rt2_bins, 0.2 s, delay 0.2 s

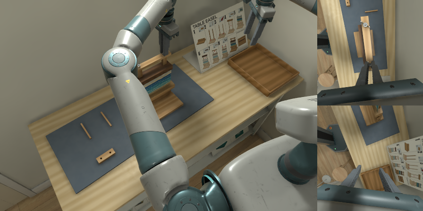R 633 -365 390, 0 0 -100, 97 -25 -1, 69. L 736 11 347, 2 -1 -100, 96 28 1, 12. Base. Camera 11 326 1061, 53 -21 -82, -37 -93 -1

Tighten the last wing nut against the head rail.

0 128 128 128 128 128 128 118 129 129 128 129 129 93 254 128 128 128
